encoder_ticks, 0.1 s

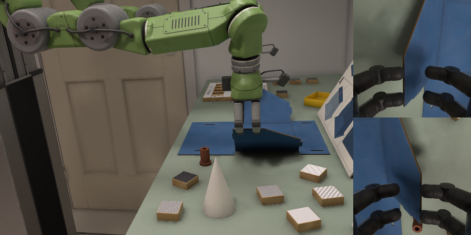R joints 2 32 44 19 46 -116 127, 651 -185 88, 1 14 -99, 0 -99 -14, 23, tips 18 -22 131, 18 17 126, -18 17 126, -18 -22 131. L joints -1 32 40 25 48 -118 132, 650 157 88, 1 -14 -99, 0 -99 14, 23, tips 18 23 131, 18 -17 126, -18 -17 126, -18 22 131. Torso joints 710. Base. Camera 673 -981 397, -22 92 -32, 97 20 -9
2073,2416,2546,2259,2575,731,3490,23,18,-22,131,18,17,126,-18,17,126,-18,-22,131,2040,2410,2508,2328,2592,702,3545,23,18,23,131,18,-17,126,-18,-17,126,-18,22,131,710,0,0,2048

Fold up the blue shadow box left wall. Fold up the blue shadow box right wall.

2057,2420,2547,2258,2589,719,3513,19,18,-22,131,18,14,128,-18,14,129,-18,-23,131,2025,2414,2516,2317,2602,697,3565,20,18,23,131,18,-14,128,-18,-14,129,-18,23,131,709,0,0,2048
